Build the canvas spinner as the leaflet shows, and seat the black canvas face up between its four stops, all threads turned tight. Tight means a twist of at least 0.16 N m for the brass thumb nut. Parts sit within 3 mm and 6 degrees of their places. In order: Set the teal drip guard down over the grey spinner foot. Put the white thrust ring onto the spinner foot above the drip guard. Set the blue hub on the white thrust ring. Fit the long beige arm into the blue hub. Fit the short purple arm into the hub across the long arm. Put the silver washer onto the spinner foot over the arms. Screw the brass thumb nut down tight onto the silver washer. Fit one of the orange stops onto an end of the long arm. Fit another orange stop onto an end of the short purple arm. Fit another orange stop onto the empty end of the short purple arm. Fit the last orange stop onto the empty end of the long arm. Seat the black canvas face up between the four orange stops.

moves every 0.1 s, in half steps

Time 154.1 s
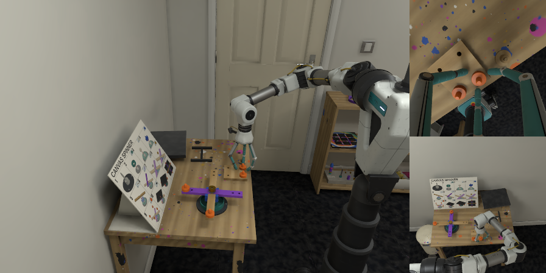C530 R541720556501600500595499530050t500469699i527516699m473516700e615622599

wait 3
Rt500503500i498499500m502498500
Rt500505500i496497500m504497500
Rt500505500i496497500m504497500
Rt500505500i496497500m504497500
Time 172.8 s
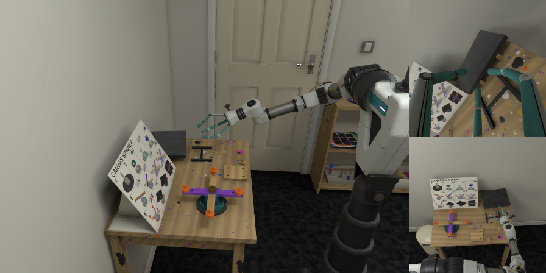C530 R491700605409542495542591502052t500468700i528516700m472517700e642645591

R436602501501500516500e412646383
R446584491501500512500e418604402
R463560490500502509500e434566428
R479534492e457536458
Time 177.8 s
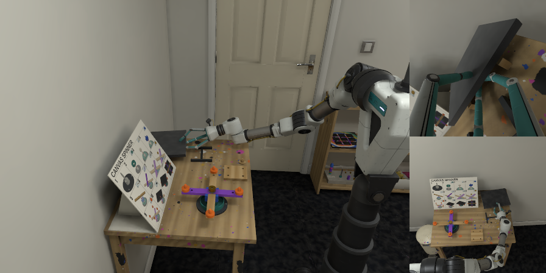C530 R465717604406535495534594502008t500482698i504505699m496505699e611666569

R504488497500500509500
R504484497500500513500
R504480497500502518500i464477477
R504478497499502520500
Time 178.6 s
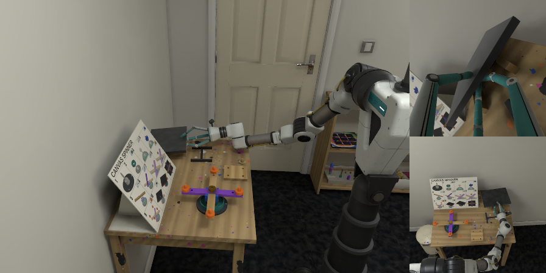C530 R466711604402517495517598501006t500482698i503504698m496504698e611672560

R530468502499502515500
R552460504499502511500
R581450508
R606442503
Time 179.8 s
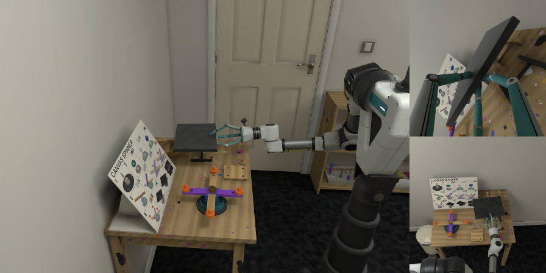C530 R505694578401510499510599500006t500482698i503504698m496504698e663679550

R545496350
R547496351499504502500
R545494350
R545494350499504502500
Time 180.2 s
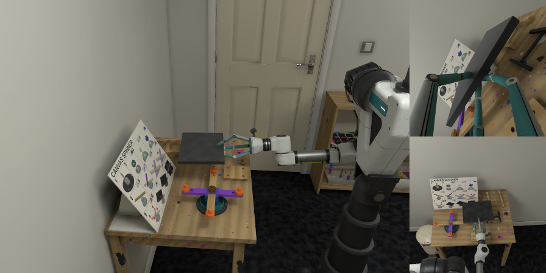C530 R513694552401510502510599500006t500482698i503504698m496504698e673681532

R544494352
R546496353501504503500
R544496352
R545496350499504502500
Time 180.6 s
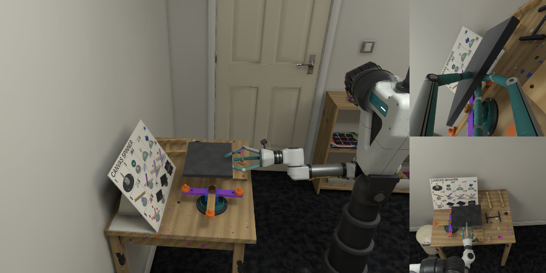C530 R521694527401510505510599500006t500482698i503504698m496504698e681681506

R542496355e525452311
R531496390500502500500
R518496439
hold
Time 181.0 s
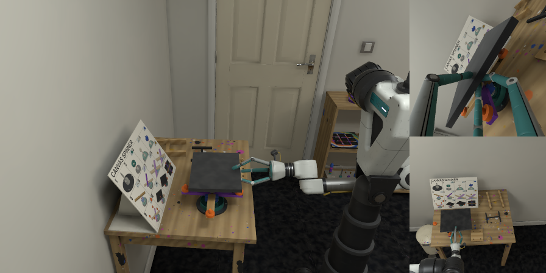C530 R527693507401510507510599500006t500482698i503504698m496504698e684674479

R501500498
hold
hold
hold
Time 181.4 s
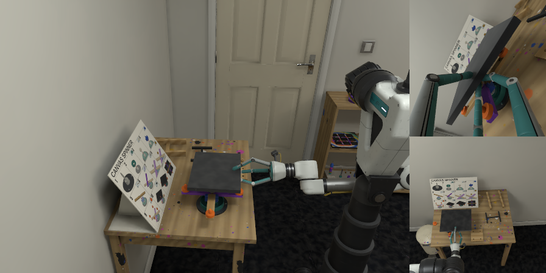C530 R527693508401510506510599500006t500482698i503504698m496504698e685674479

hold
R499498497
R497500496
hold
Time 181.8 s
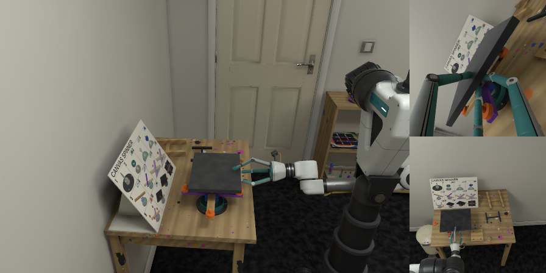C530 R527694507401510506510599500006t500482698i503504698m496504698e684674479

hold
hold
hold
R499498502 B500501500
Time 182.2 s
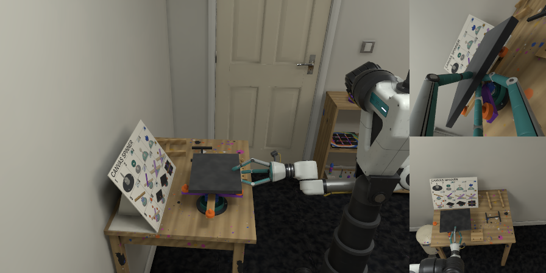C530 R527694507401510506510599500006t500482698i503504698m497504698e684674479

R499498506 B499503500
R499498511 B499505500
R498496513 B499507500
R498496517 B498509500
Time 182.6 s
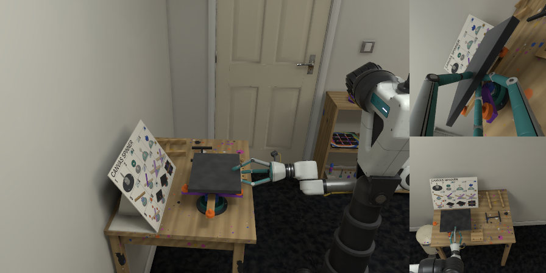C530 R527694507401510506510599499006t500482698i503504698m496504698e684674479

R495498522 B498511500
R498498526 B498512500
R496498529 B497514500
R494498533 B497515500
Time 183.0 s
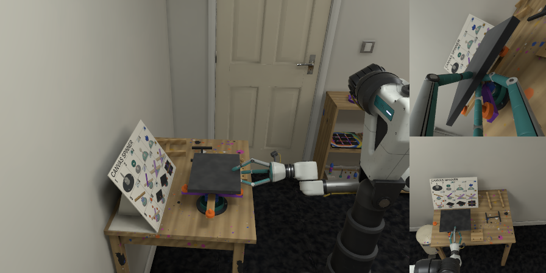C530 R527694507401510506510599500006t500482698i503504698m496504698e685676479

R495496536 B497515499
R494496538 B497515499
R495498540 B496516500
R498498539 B497516500
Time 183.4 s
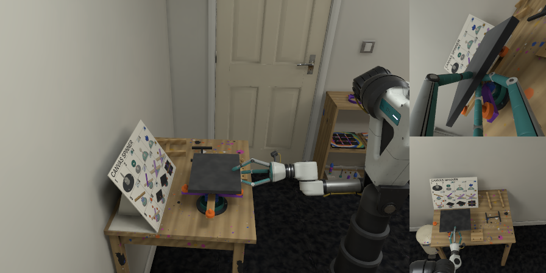C530 R527694507401510506510599500006t500482698i503504698m496504698e686678481

R497498537 B497515500
R494496533 B497515500
R494496533 B497514500
R496496529 B498513500
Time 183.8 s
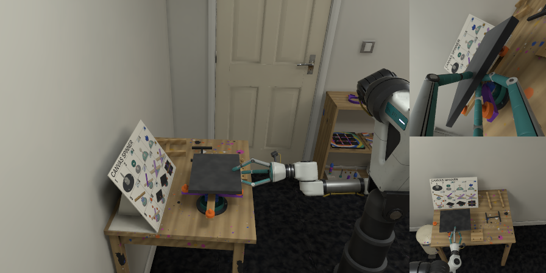C530 R527694507401510506510599500006t500482698i503504698m497504698e686679482

R497498528 B498511500
R496498525 B498510500
R499498520 B498508500
R499496515 B499506500
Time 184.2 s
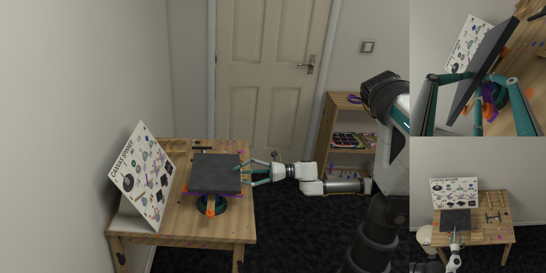C530 R527694507401510506510599500006t500482698i503504698m496504698e686680482

hold
hold
R499498502
hold
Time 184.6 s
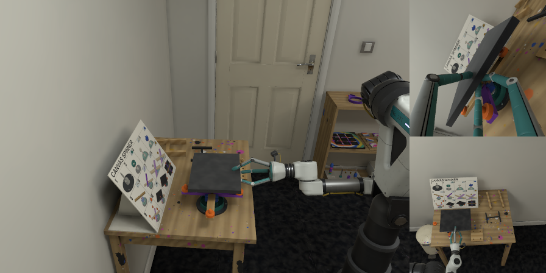C530 R527694507401510506510599499006t500482698i503504698m496504698e686680483

hold
hold
hold
R498496481
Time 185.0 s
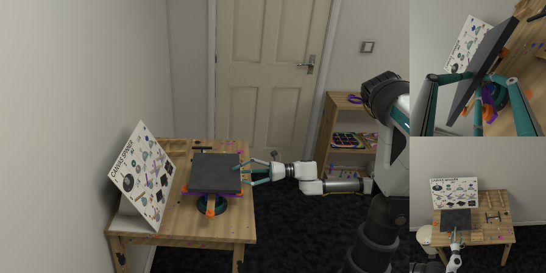C530 R527694508401510506510599500006t500482698i503504698m496504698e686680483

R499496463
R495498444500502500500
R492500433
R486504439
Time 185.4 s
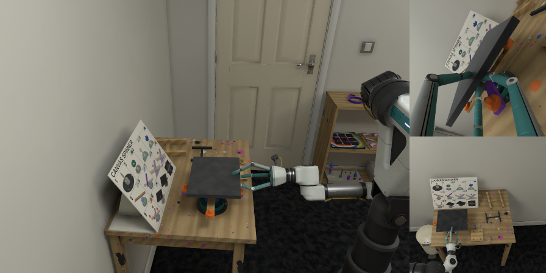C530 R526694499401511507511599499006t500482698i503504698m497504698e685680476

R484508452
R488508471501500503500
hold
hold
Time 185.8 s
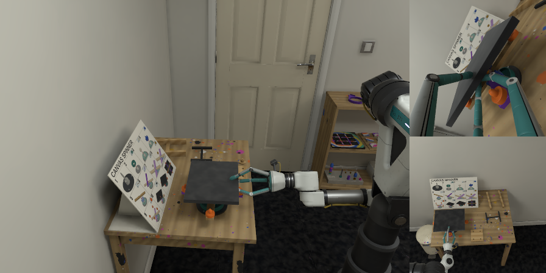C530 R524695494401510508510599500006t500482698i503504698m496504698e682680467

hold
hold
hold
hold
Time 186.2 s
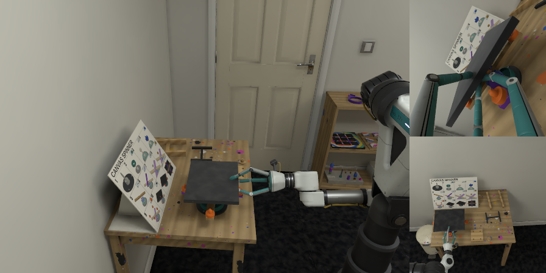C530 R524695494401510507510599500006t500482698i503504698m496504698e682680467

hold
R500496500
hold
hold
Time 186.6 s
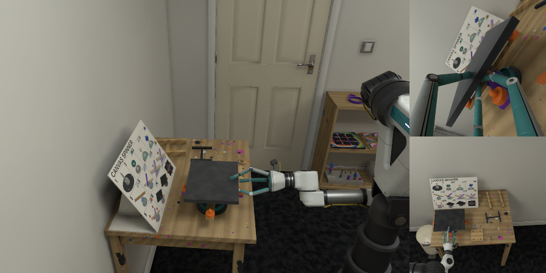C530 R524695494401510507510599499006t500482698i503504698m496504698e682680467

hold
R498502499500502500500
R496508498
R494514499499502497500
R496514498500502496500
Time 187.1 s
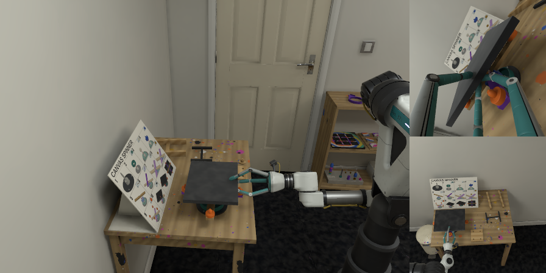C530 R523697495401511508511599499006t500482698i503504698m496504698e681680466

R498512499499502493500
R500512500498500490500
R498510499499500488500
R500512500500500487500
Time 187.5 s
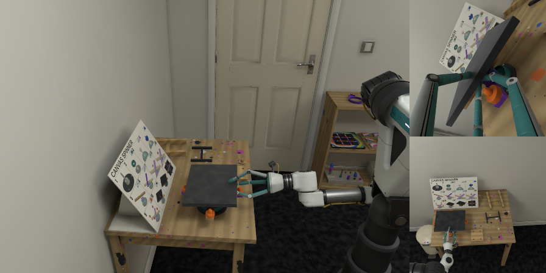C530 R523700495402516509516599498006t500482698i503504698m496504698e683681476

R501510498499500488500
R502510496499500488500
R502506496
R502504496500500496500
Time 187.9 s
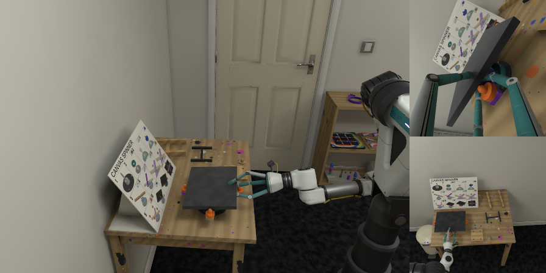C530 R523702495403523509523597498006t500482698i503504698m496504698e683681490

hold
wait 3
Rt500527490i470481482m530481482
R499498497t500510496i491493493m508493494
Rt500490500i517508500m483508500
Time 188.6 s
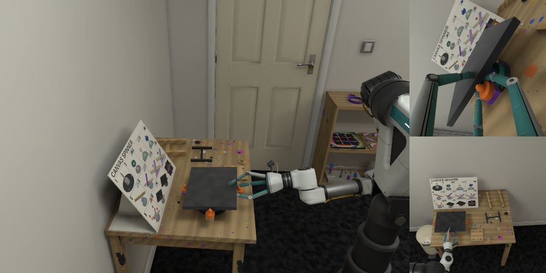C530 R523703495403524509524597498007t500482698i504504698m496504698e683681491

Rt500483501i527513501m473513501
Rt500482502i530515503m470515503
Rt500490501i523512501m477511501
Rt500498500i509504500m490505500
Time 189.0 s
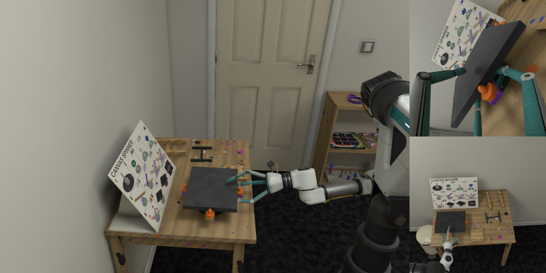C530 R523703495403524509524597498064t500463700i534520700m466519699e682681491

Ri499499500m501499500
Rt500501500i494497500m506497500
Rm506497500
hold
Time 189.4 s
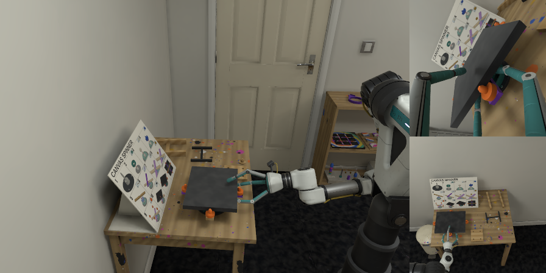C530 R523703495403524509524597498060t500464699i532519699m468518699e682681491

Ri499499500
hold
R500500500
hold
R498500499
hold
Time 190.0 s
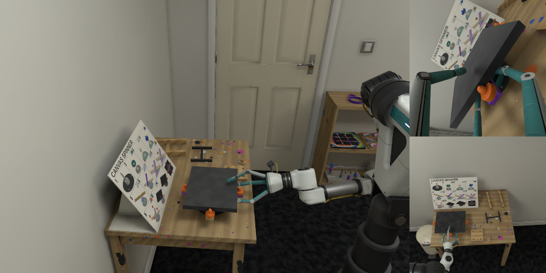C530 R523703495403524509524597498059t500464699i531518699m469518699e682681491

hold
hold
R501500498
hold
R501502498
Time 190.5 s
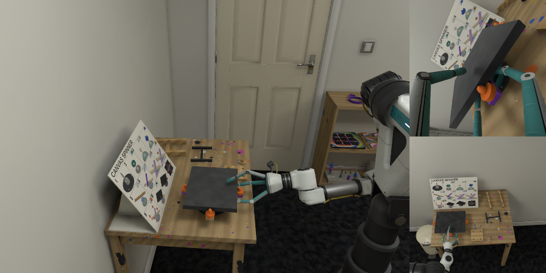C530 R523703495403524509524597498059t500464699i531518699m469518699e682682491

hold
R501502498
R508500497501500498500
R522500496
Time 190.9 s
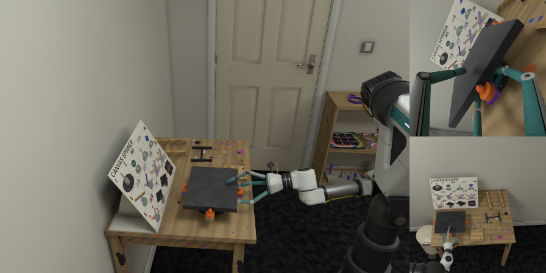C530 R523704495403524509524597498059t500464699i531518699m469518699e682681490

R536498496
R546498494
R550496494
R553496493
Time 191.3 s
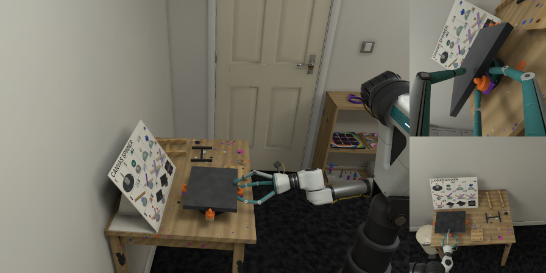C530 R531704494403525509525597498059t500464699i531518699m469518699e689678487

R556496492
R556492492
R553488498500498500500
R546486510
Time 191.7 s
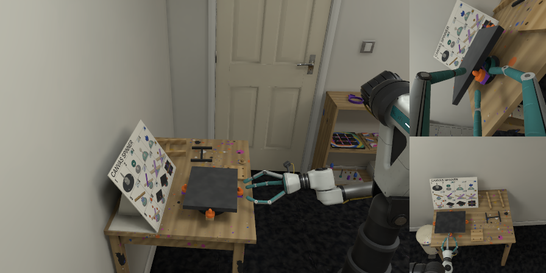C530 R541702493403525508525597498059t500464699i531518699m469518699e698672478

R536482525499494497500
R526480542500488491500e530468657
R518478557502482487500e516454724
R514476570501476485500
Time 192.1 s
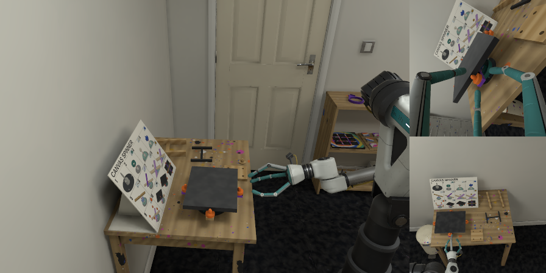C530 R545699501404529501529596500059t500464699i531518699m469518699e703667499

R513472581502474483500
R512466591503472481500
R513462601505470478500
R512460600505468478500
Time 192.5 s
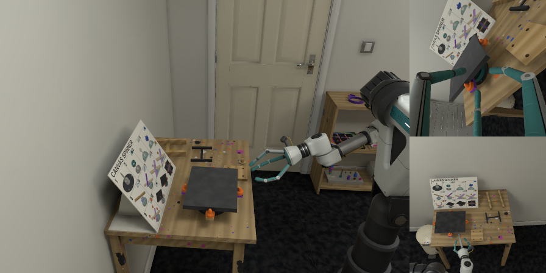C530 R549695517410540486540592508059t500464699i531518699m469518699e700646540

R506462581503474481500
R500464558501480489500
R499470542501484494500e485442537
R504476540502486492500e502484505
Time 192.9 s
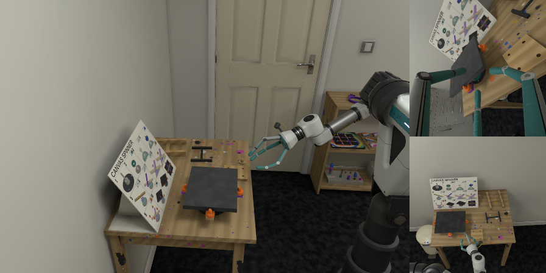C530 R549689526415546474544589514059t500464699i531518699m469518699e693625558

R509490543504488488500e510508489
R512498547503490486500e514522482
R508496533501492489500e510522485
R503494517e505518489
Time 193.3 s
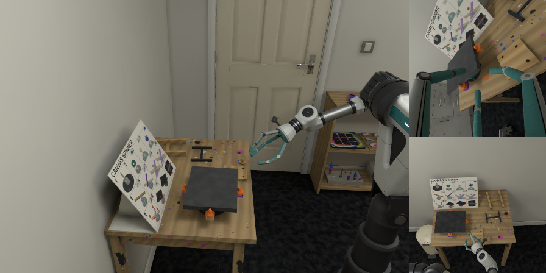C530 R551689533420552470549586518059t500464699i531518699m469518699e694625557

R500496504e501510494
Re503508495
hold
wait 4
R497498496
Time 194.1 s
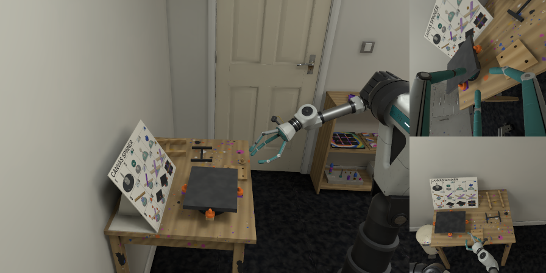C530 R551689534420552470549585518059t500464699i531518699m469518699e695626557

hold
hold
hold
hold
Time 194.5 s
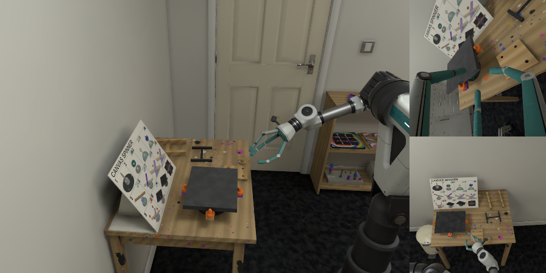C530 R551689534420552470549585518059t500464699i531518699m469518699e694626557

hold
hold
hold
hold
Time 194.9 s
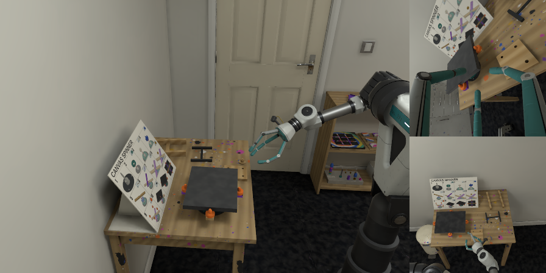C530 R551689534420552470549585518059t500464699i531518699m469518699e694626557

done
